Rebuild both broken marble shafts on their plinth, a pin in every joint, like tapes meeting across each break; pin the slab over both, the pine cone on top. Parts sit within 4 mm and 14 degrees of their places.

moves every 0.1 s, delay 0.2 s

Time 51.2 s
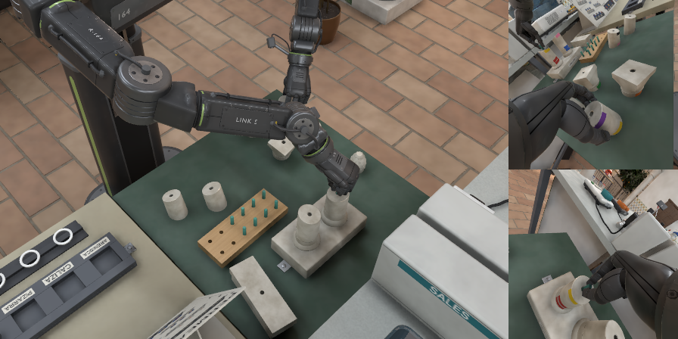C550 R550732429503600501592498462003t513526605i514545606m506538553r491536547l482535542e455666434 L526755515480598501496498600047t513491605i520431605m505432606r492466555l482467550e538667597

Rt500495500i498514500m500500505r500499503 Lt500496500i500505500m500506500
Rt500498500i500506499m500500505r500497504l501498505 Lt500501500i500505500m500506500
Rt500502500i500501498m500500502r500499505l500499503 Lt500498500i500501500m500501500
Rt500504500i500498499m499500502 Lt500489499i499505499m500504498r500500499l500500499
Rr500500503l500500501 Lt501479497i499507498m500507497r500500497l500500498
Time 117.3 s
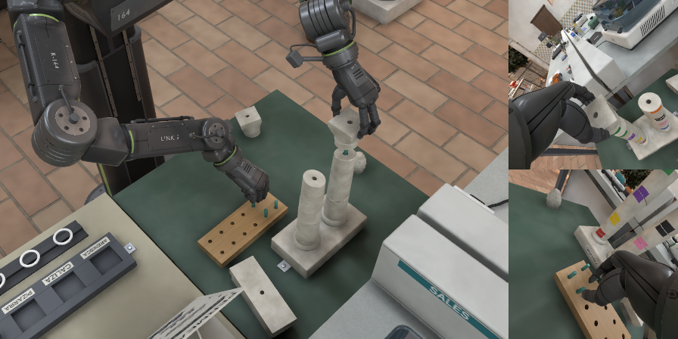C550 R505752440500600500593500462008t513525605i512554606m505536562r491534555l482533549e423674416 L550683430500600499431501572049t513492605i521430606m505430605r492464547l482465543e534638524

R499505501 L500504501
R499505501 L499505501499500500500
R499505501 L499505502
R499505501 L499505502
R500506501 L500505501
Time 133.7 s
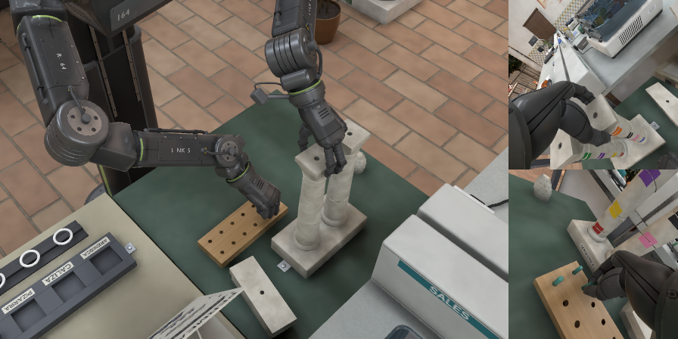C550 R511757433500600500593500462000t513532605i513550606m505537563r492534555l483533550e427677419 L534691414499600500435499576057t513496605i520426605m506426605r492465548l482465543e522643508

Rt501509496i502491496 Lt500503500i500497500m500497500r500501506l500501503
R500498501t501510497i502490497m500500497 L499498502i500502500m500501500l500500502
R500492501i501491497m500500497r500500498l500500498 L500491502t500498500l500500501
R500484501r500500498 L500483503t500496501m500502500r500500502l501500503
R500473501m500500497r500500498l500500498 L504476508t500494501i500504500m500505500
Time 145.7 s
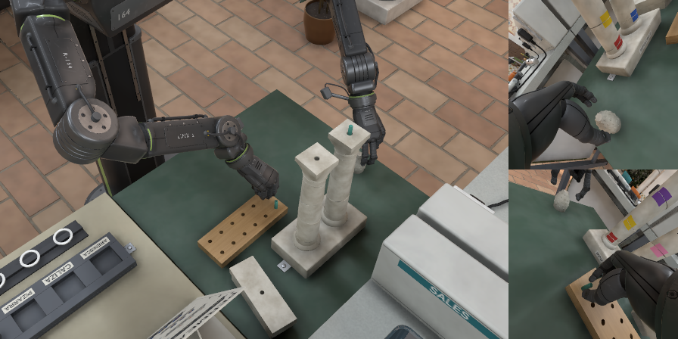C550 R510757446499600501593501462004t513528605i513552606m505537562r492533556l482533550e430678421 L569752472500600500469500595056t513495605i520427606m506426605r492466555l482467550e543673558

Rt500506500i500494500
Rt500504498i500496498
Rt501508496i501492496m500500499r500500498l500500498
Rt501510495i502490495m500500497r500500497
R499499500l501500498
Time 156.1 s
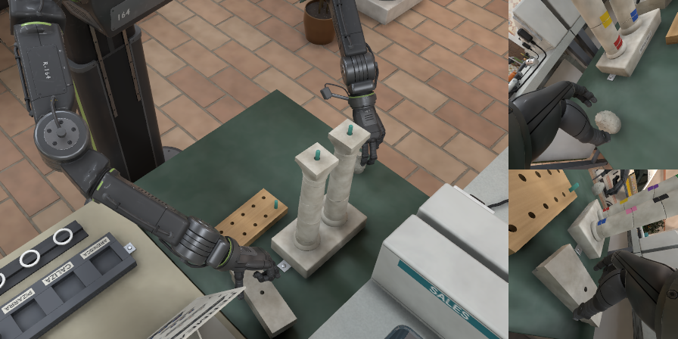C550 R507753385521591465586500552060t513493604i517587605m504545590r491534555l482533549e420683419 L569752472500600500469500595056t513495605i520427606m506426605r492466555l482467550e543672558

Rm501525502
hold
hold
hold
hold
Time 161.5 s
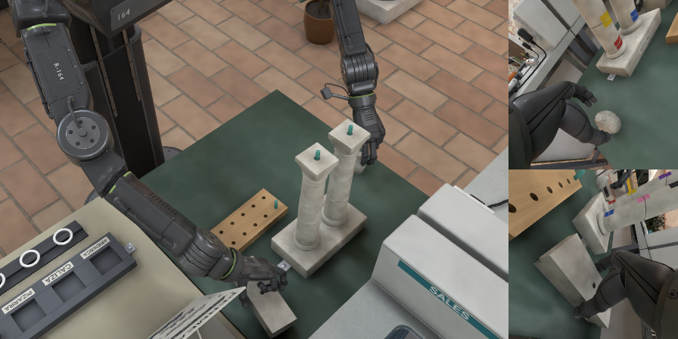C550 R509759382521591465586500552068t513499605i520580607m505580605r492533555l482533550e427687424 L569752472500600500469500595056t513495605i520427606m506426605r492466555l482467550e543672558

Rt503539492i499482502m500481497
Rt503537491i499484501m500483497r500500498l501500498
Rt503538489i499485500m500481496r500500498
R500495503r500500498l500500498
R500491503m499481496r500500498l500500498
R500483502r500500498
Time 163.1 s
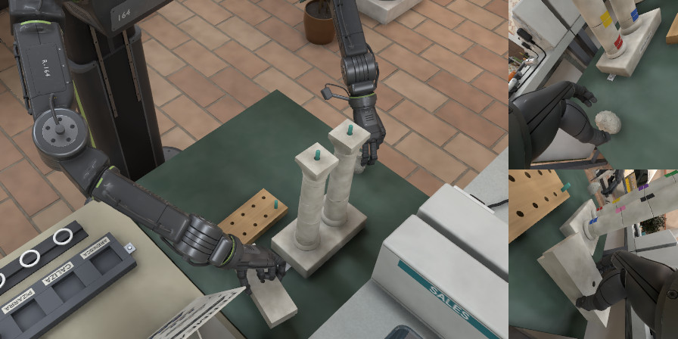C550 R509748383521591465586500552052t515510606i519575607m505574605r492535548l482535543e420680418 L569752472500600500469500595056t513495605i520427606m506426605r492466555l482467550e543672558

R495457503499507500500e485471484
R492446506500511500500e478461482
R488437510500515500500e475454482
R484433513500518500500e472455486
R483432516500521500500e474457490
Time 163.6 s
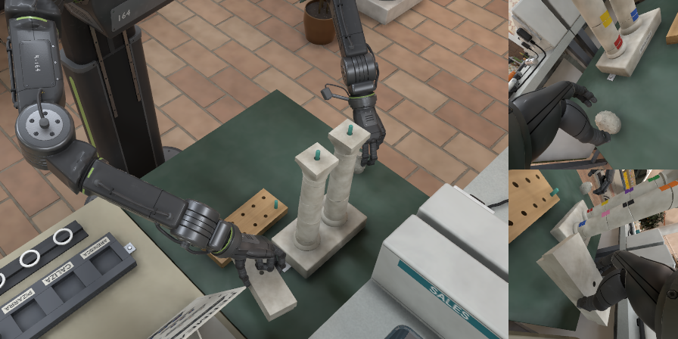C550 R507735383517591463590501544052t513510605i519575607m505574605r492536547l482535543e412667412 L569752472500600500469500595056t513495605i520427606m506426605r492466555l482467550e543672558

R483433519500522500500e476463494
R485434521500523500500e482470497
R488435523500524500500e490475498
R493437526500524500500e500478499
R498440528500524501500e512476501
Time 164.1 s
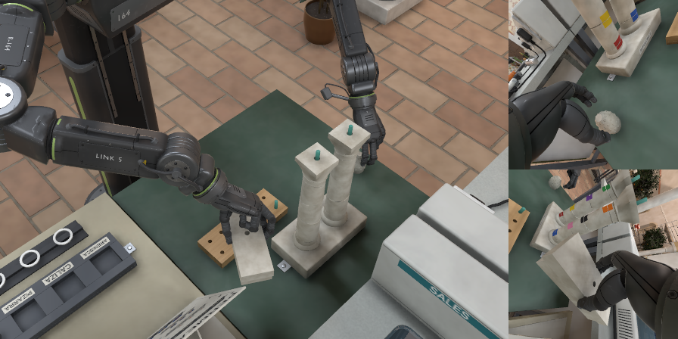C550 R500707390505591459599501514052t513510605i519575607m505574605r492536547l482535543e401652409 L569752472500600500469500595056t513495605i520427606m506426605r492466555l482467550e543672558

R506442531500524501500e524475502 Le500500497
R513444533499524501500e534474504
R522446534499524501500e548462510
R529451535499524501500e557451518
R538456535499524501500e564445528
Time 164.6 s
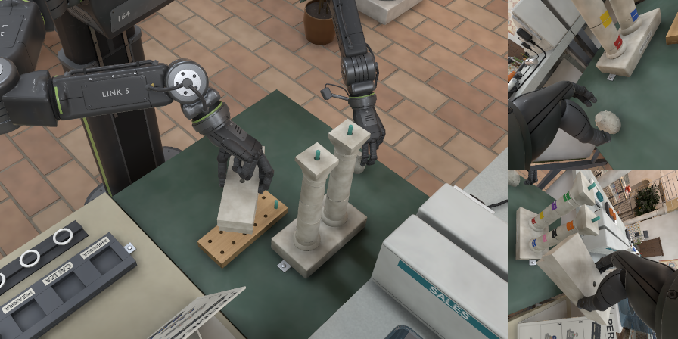C550 R501684402490591460598502478052t512510605i520575607m505574605r492536547l482535543e410640410 L569752472500600500469500595056t513495605i520427606m506426605r492466555l482467550e543672557

R545459535499523501500e569444540
R551465533499523500500e572450551
R555471531499522500500e573461561
R558480528499519500500t501536490m500479495e573477567
R558489524498516499500e570497567
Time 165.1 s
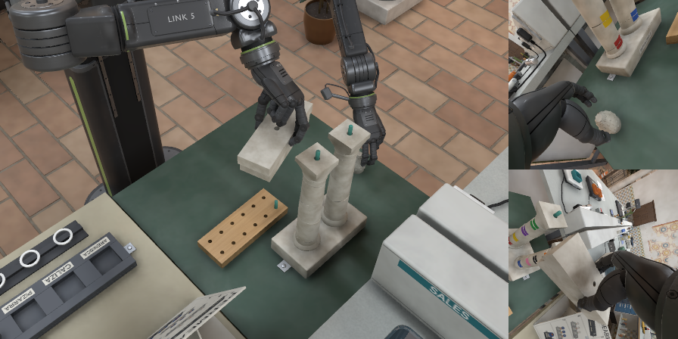C550 R521667417473591468582504443052t512510605i520575607m505574605r492536547l482535543e439619427 L569752472500600500469500595056t513495605i520427606m506426605r492466555l482467550e543672558

R549501517498512499500
R536512510499507498500
R518519503499503499500e524531514
R505518497
R497512497
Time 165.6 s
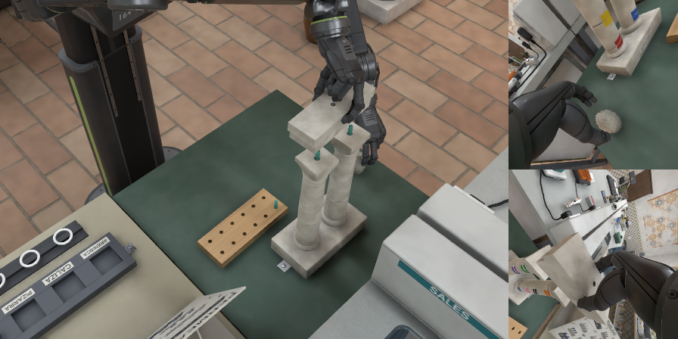C550 R541668424468590472571504430052t513510605i520575607m507574605r492536547l482535543e462623447 L570752472500600500469500595056t513495605i520427606m506426605r492466555l482467550e543672558

R496504498500500499500
hold
hold
hold
hold
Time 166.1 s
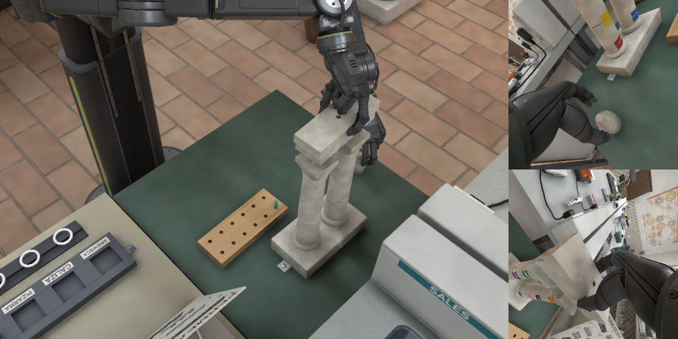C550 R541673422468591472571503429052t513510605i520575607m507574605r492536547l482535543e462626446 L569752472500600500469500595056t513495605i520427606m506426605r492466555l482467550e543672558

Rt502536490m498479495
hold
R495497500
hold
hold
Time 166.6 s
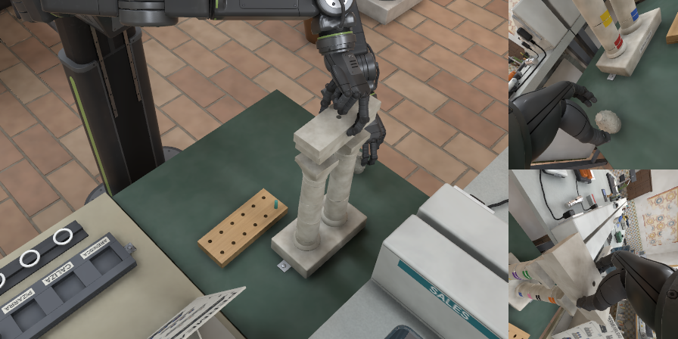C550 R541673422468591472571503429052t515510606i520575607m505574605r492536547l482535543e462626445 L569752472500600500469500595056t513495605i520427606m506426605r492466555l482467550e543672558

hold
hold
hold
R498497502
R499499502499501499500t499536490
R499500501
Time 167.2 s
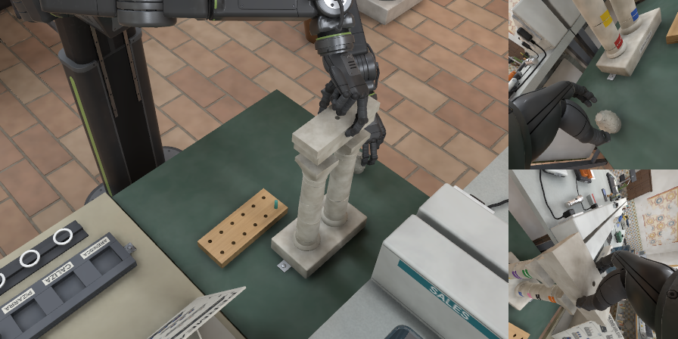C550 R541674422468591472571503429052t515510606i520575607m505574605r492536547l482535543e461626445 L569752472500600500469500595056t513495605i520427606m506426605r492466555l482467550e543672558

R499502501
R498502501
R497503501
R497502501
R497502501
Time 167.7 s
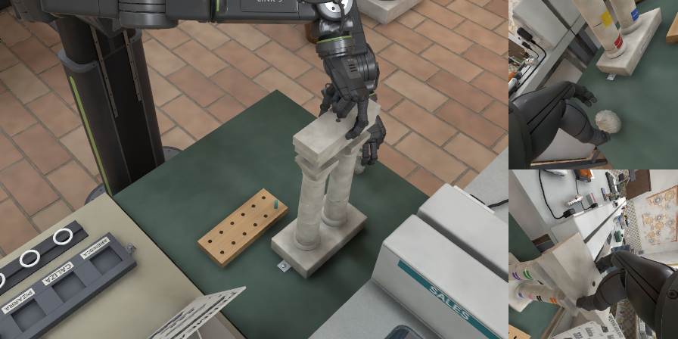C550 R541676422468590471570502429052t515510606i520575607m505574605r492536547l482535543e462627445 L569752472500600500469500595056t513495605i520427606m506426605r492466555l482467550e543672558

R498502501
R498503501t498536489m500480495
R498503501
R497503501e502510498
R497502501
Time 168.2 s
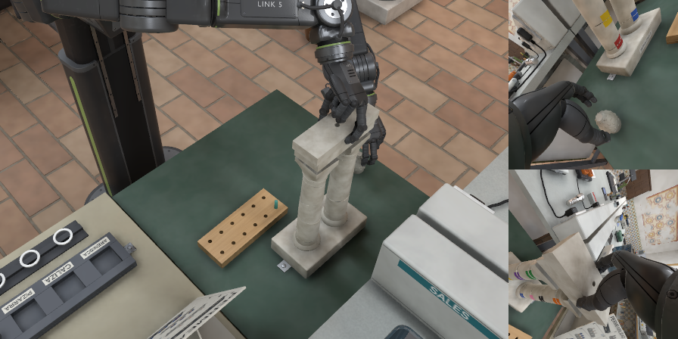C550 R541679422468590471570502429052t513510605i520575607m506574605r492536547l482535543e462628445 L569752472500600500469500595056t513495605i520427606m506426605r492466555l482467550e543672558

R497502501
R498502501
R498502501
R498501501
hold
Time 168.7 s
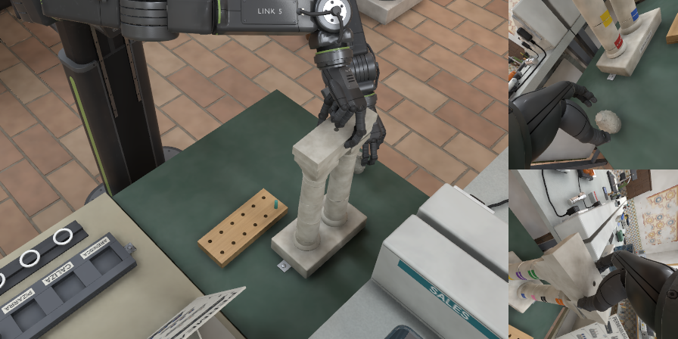C550 R541681422469590471570502429052t513510605i520575607m506574605r492536547l482535543e462631443 L569752472500600500469500595056t513495605i520427606m506426605r492466555l482467550e543672558

hold
hold
R498497501
Rt501536490
hold
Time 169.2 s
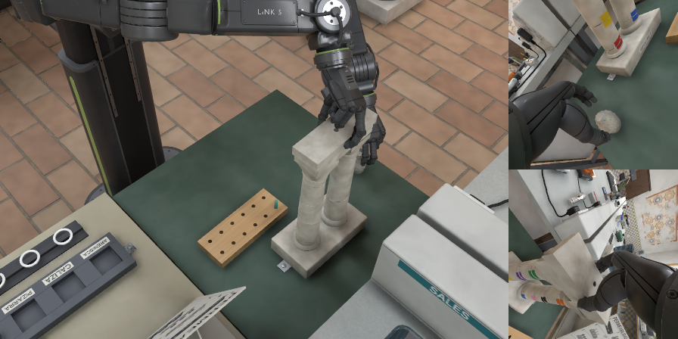C550 R541681422469591471570501429052t513510605i519575607m506574605r492536547l482535543e462631444 L569752472500600500469500595056t513495605i520427606m506426605r492466555l482467550e543672557

hold
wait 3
R498496501
hold
hold
hold
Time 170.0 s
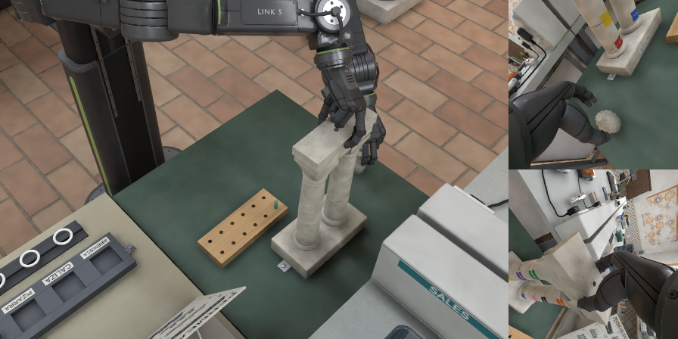C550 R541681422469591471570502429052t513510605i520575607m506574605r492536547l482535543e462631444 L569752472500600500469500595056t513495605i520427606m506426605r492466555l482467550e543672558

hold
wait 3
R497499501t501526495i499491500m499485497
Rt500508500i500497501m500496500
Rt500499500i500501500m500501500
Rt499499500i500501500m500501500
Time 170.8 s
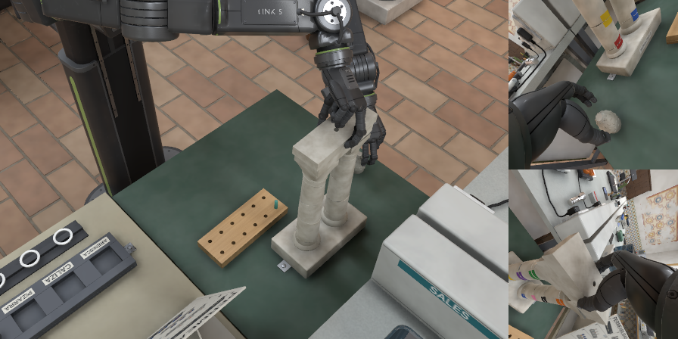C550 R541681422469590471570502429052t513510605i520575607m506574605r492536547l482535543e462631443 L569752472500600500469500595056t513495605i520427606m506426605r492466555l482467550e543672558

R498499500t499499499i500501500m500502500
Rt499498499i500502500m500502500
Rt500494499i500505499m500506500r500500501l500500501
Rt500488499i500509498m500507500r500499503l500499503
Rt500490500i500509498m499504500r500498506
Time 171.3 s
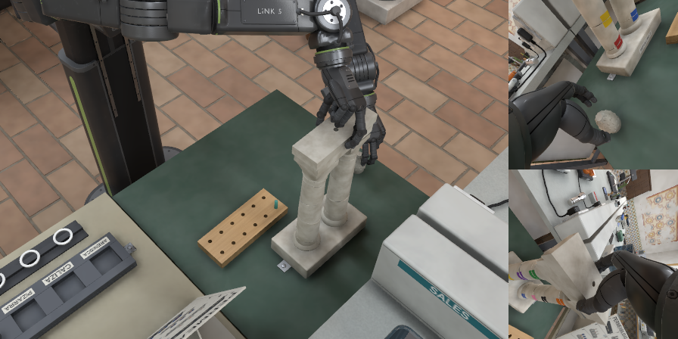C550 R541681422469591471570502429064t513504604i520581607m506580605r492536547l482535543e462631444 L569752472500600500469500595056t513495605i520427606m506426605r492466555l482467550e543672557

Rt500495500m499500500l501499505
R498499500m499498500l500500503
R498496500t500502500i500502499r500500503
R498491500i500501499l500500501
R497485500i500501500l501499502e501491505
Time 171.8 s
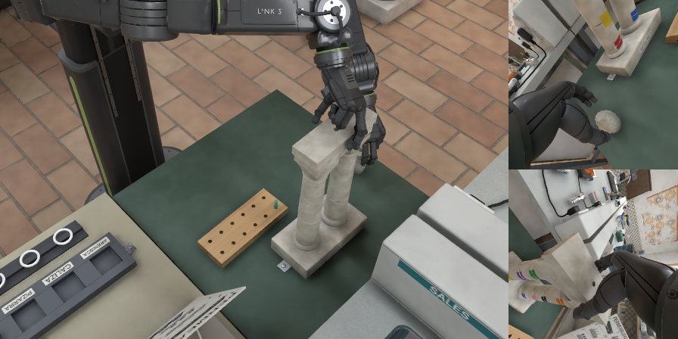C550 R541681422469590471570502429074t513497604i520587605m505581605r492534553l482534548e462631444 L569752472500600500469500595056t513495605i520427606m506426605r492466555l482467550e543672557

R497480500i501500500r500500501e501489506
R498478500i500499500l500500501e501488508
R498480500i500497500e502491507
R498486500i500496500
Ri500496500
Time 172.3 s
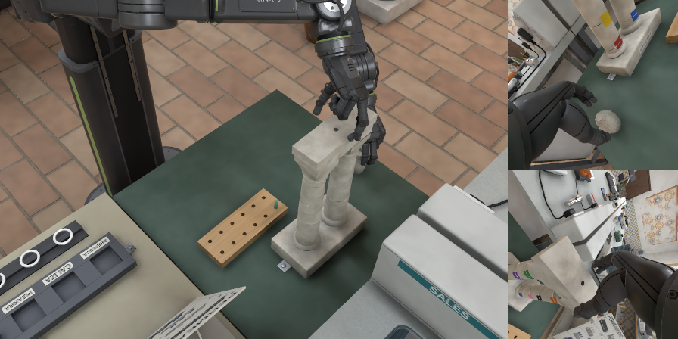C550 R541673422469590471570502429072t513498604i520584605m505581605r492534555l482533550e462626446 L569752472500600500469500595056t513495605i520427606m506426605r492466555l482467550e543672558

hold
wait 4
R499499500
hold
hold
hold
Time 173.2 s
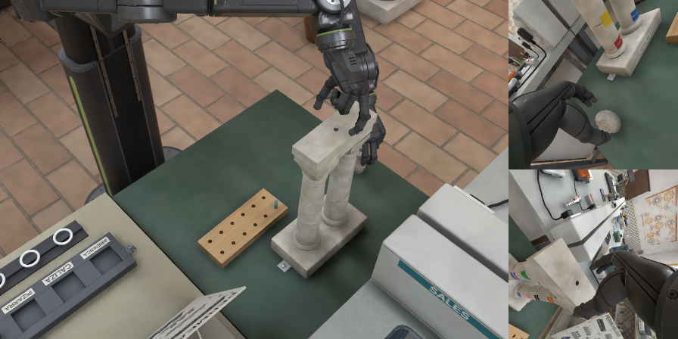C550 R541672422469590471570502429070t513498604i520581606m505581605r492534555l482533550e462625446 L569752472500600500469500595056t513495605i520427606m506426605r492466555l482467550e543672557

hold
Rt500499500i499502500m500493499
Rt500496500i497505500m499474491
Rt499493499i494507499m499462476
Rt500493499i494506498m500465465
Rm501480467
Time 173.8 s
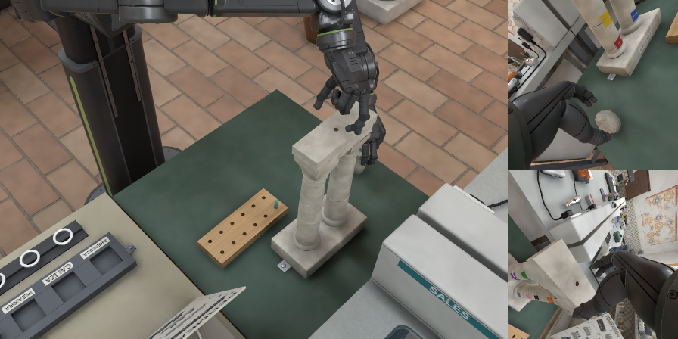C550 R541672422469590471570502429064t513494604i517586605m505556596r492534555l482533550e462625446 L569752472500600500469500595056t513495605i520427606m506426605r492466555l482467550e543672557

Rm500493484
Rm501498494
Rm500500496
R497499501t500503501i500496501
R492496505t500508501i500491501
R485495511501499499500t500511501i500488500e490484495
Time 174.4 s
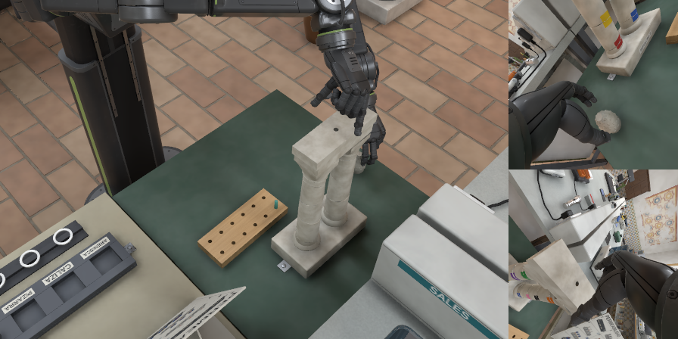C550 R541672422469590471570502429059t513490603i513586605m505537564r492534555l482533550e462625446 L569752472500600500469500595056t513495605i520427606m506426605r492466555l482467550e543672557

R473498520502498498500t500512500e479470492
R463506528504496497500t500511500e472462491
R455515533506495497500t500512500i500495499e468466487
R452524534507494497500t500513500i500490500e469477483
R454533532508493496500t500511500i500487500e473490480
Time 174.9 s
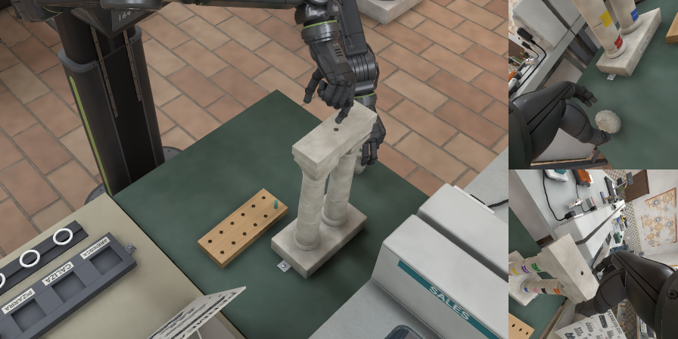C550 R531673431473592473573501432035t513507605i513572605m505537562r492534555l482533550e452613442 L569752472500600500469500595056t513495605i520427606m506426605r492466555l482467550e543672558

R459540528509492496500t500509500i500488500e478505475
R466548523509492495500t500509500i500490500
R473555517509492495500t500508500i500495500
R482560509509491495500t500503500i500496500
R490562502509491495500
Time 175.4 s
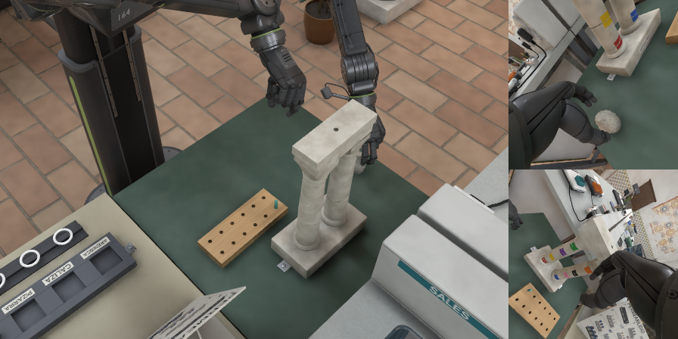C550 R515691443483597480581502441012t513522605i513556606m505537562r492534555l482533550e443614432 L569752472500600500469500595056t513495605i520427606m506426605r492466555l482467550e543672557

R497563497509491495500t500505498i500493498m500500499r500500499l500500499
R502563493509491494500t500502500i500499500m500500501r499500500l500499500e496554477
R505563490508492494500m500500501
R506563490507492494500i499503501m500500501r500500501e495560484
R506563490506492494500
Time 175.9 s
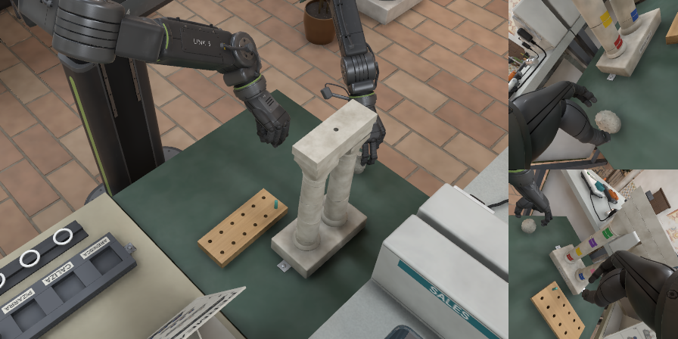C550 R514719442492599492588503453007t513525604i513553605m505537562r491534555l482533550e442634423 L569752472500600500469500595056t513495605i520427606m506426605r492466555l482467550e543672557

R505561491506493495500
R503556493505495496500
R502548495503497497500e496547501
R501538497
R500528498500499498500
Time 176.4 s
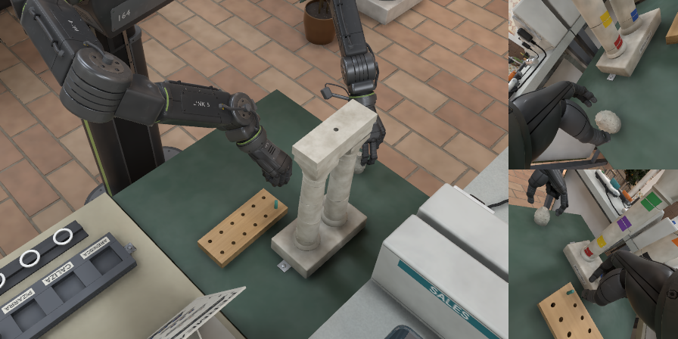C550 R517744439498600500592501461008t513525605i513554606m505537563r492534556l482532550e440656420 L569752472500600500469500595056t513495605i520427606m506426605r492466555l482467550e543672558

R500516499
hold
hold
hold
R499499500
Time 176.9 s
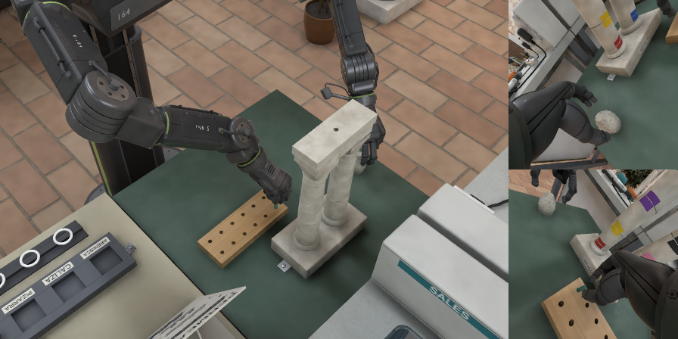C550 R517752439500600500593500462008t513525605i513554606m505537563r492534556l482532550e440663421 L569752472500600500469500595056t513495605i520427606m506426605r492466555l482467550e543672557

hold
hold
R500499500
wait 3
R499503500
R499507500
R499509500
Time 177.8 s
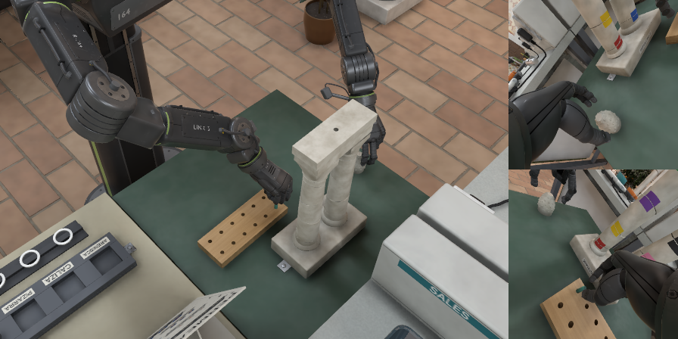C550 R518752439500600500593500462008t513525605i513554606m505537563r492534556l482532550e440664421 L569752472500600500469500595056t513495605i520427606m506426605r492466555l482467550e543672557

R499509501
R499508501
R499507500
R498505500
hold
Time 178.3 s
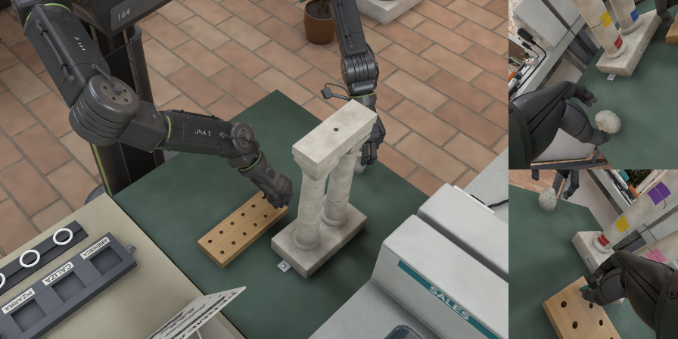C550 R518756439500600500593500462008t513525605i513554606m505537563r492534556l482532550e440667422 L569752472500600500469500595056t513495605i520427606m506426605r492466555l482467550e543672557

hold
hold
Rt500504500i501496500
Rt500506500i501494500
Rt500506500
Rt500506500i501494500
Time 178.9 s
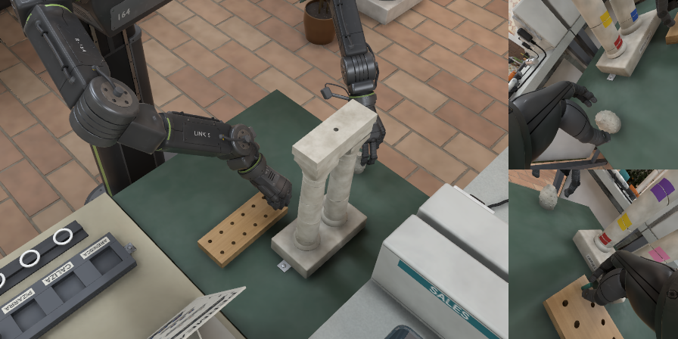C550 R517757439500600500593500462002t513529605i513550606m505537563r492534556l482532550e440667422 L569752472500600500469500595056t513495605i520427606m506426605r492466555l482467550e543672557

Rt500505500i501494500
Rt500503499i500496499
Rt501507497i501492497m500500498r500500498l501501499
Rt501510496i501490495m500500497l501501498
R499499501i501493496r500500497
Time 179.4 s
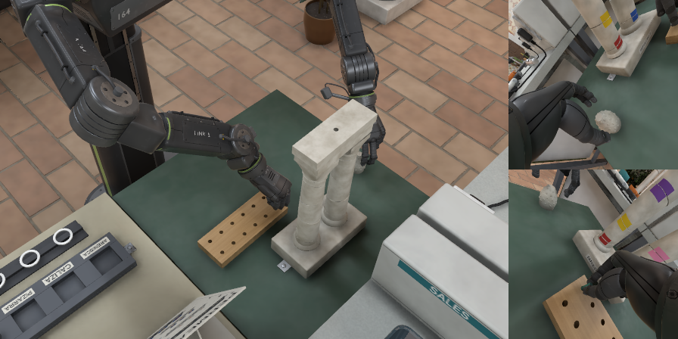C550 R517757439500600500593500462000t513530605i514546606m505537562r492534555l482533550e440667422 L569752472500600500469500595056t513495605i520427606m506426605r492466555l482467550e543672557

R499493501m500500497l501500498
R499485501m500500497r500500498l500500498
R499475500t501509497r500500498
R499466500e500473494
R499455500m500500497r500500498l500500498
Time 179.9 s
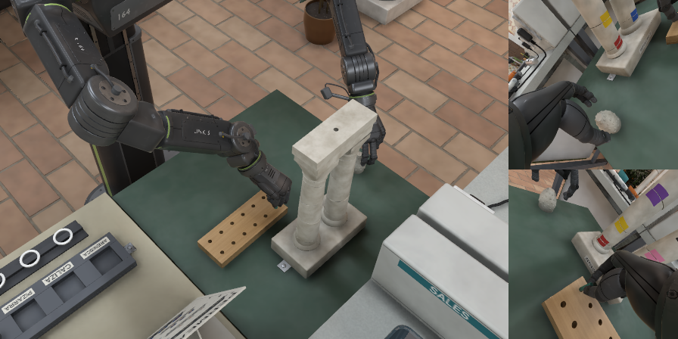C550 R517753439500600500593500462000t513531604i513547605m505537558r492534552l482533546e439665421 L569752472500600500469500595056t513495605i520427606m506426605r492466555l482467550e543672557

R499447501
R499440501r500500498
R498437501500500500500m500500498r500501498l500501498e491456495
R498436501e491457497
R498435502500500499500e490457499
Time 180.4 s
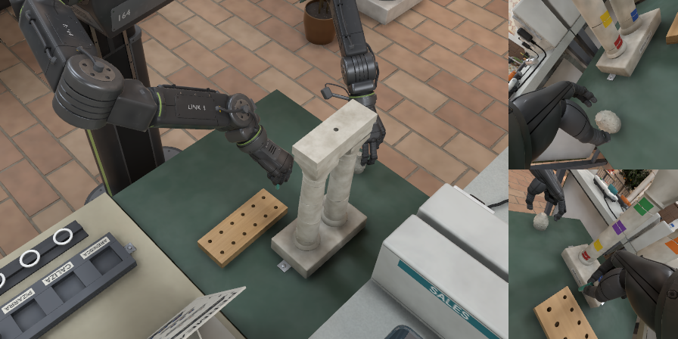C550 R517727439501600500593499462000t513531604i513547605m505537554r492534549l482534544e436648418 L569752472500600500469500595056t513495605i520427606m506426605r492466555l482467550e543672558

R499435501m500501499r499501499l500501499e489459501
R500435501e489461503
R501435500500500500500e490463505
R503435499e490465506
R506436497500500499500r500501499e492469507
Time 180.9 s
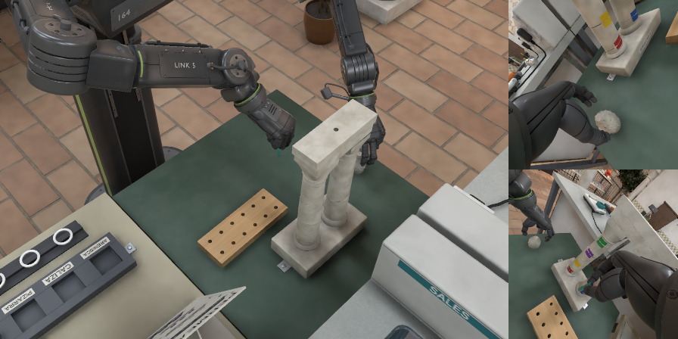C550 R518699439502600499592498462000t513531604i513547605m505538553r491535548l482535543e431631418 L569752472500600500469500595056t513495605i520427606m506426605r492466555l482467550e543672557

R510437494e495473508
R516440490499500499500e501478510
R523444484e508484511
R531453477e517492512
R537462472
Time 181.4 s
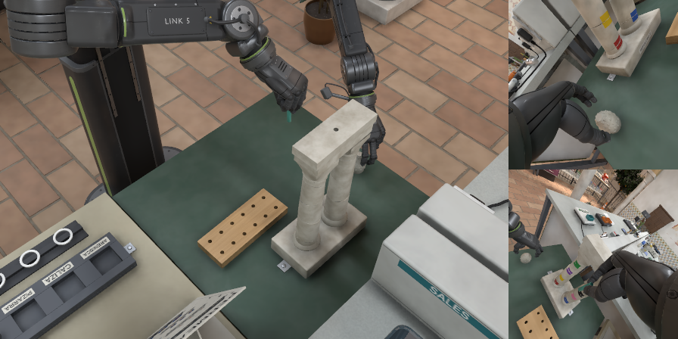C550 R523676435503600499592497462000t513531604i513547605m505538553r491536547l482535542e429619421 L569752472500600500469500595056t513495605i520427606m506426605r492466555l482467550e543672557

R538476471500500499500
R535488472
R527500478
R517506485
R508507493
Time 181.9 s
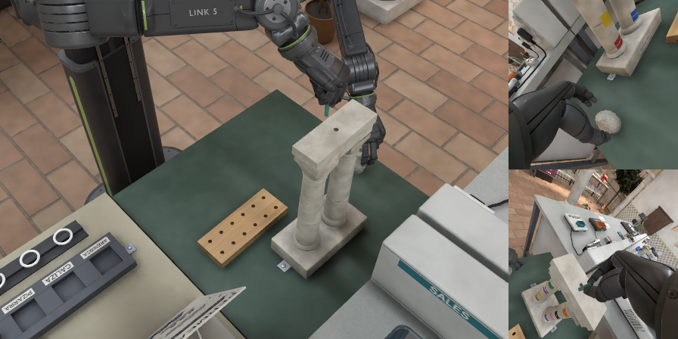C550 R540666423503600499593497462000t513531604i513547605m505538553r491536547l482535542e440621426 L569752472500600500469500595056t513495605i520427606m506426605r492466555l482467550e543672557

hold
hold
hold
hold
hold
R498500500500500501500
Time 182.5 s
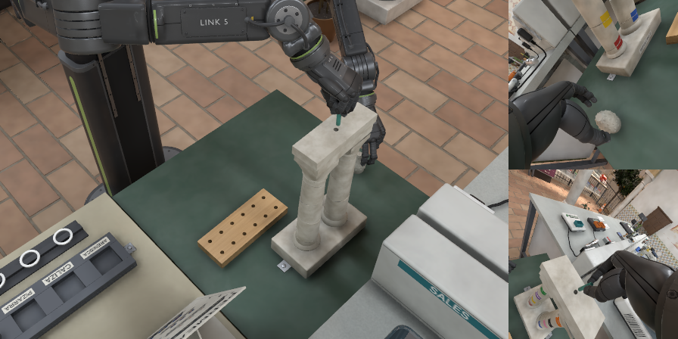C550 R542667422503600499592497462000t513531604i513547605m505538553r491536547l482535542e442623427 L569752472500600500469500595056t513495605i520427606m506426605r492466555l482467550e543672557

R498501501500500503500 L498501501
R499503502500500504500 L498502501
R499504501 L498504501
R499505501 L499505500
R498505500 L499506500
R498506500 L498505500
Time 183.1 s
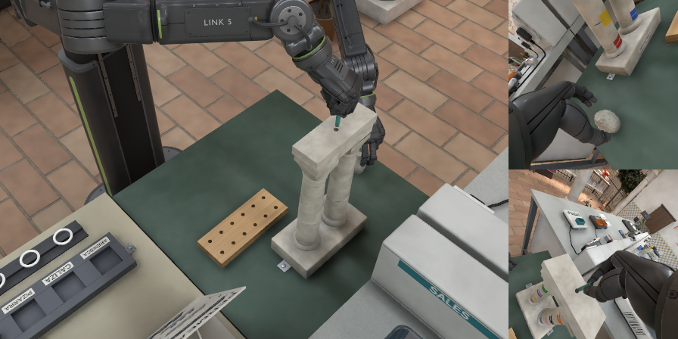C550 R542669422499600499593500462000t513531604i513547605m505538553r491536547l482535542e444624428 L569753472500600500469500595056t513495605i520427606m506426605r492466555l482467550e543673557

R498506500 L498505500
R498506500 L498505500
R498505500 L498505500
R498505500 L498505501
R498505501e502501501 L498505501
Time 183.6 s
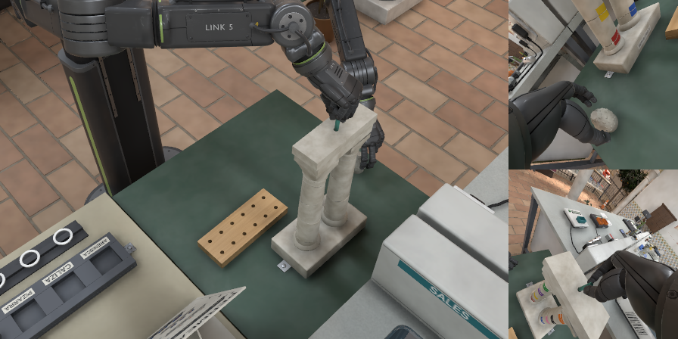C550 R541672422499600499592500462000t513531604i513547605m505538553r491536547l482535542e444625427 L569756472500600500469500595056t513495605i520427606m506426605r492466555l482467550e542675556

R498505501e502501501 L499506501
R499505501e501502501 L499506500
R499505500e503503501 L499505500
R499506500 L498505500
R498504500 L498505500
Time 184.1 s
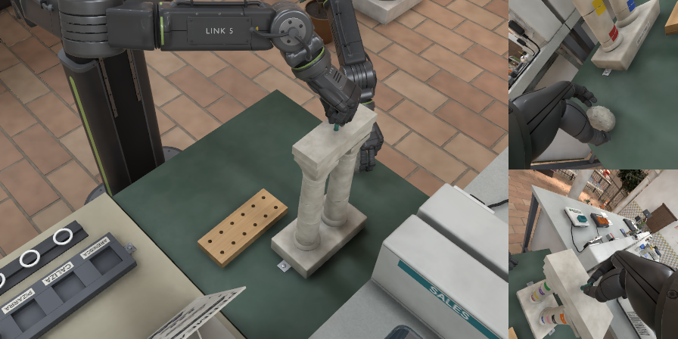C550 R541674422499600499593500462000t513531604i513547605m505538553r491536547l482535542e444625427 L569759472500600500469500595056t513495605i520427606m506426605r492466555l482467550e542676555

L498505501
L498504501
hold
hold
hold
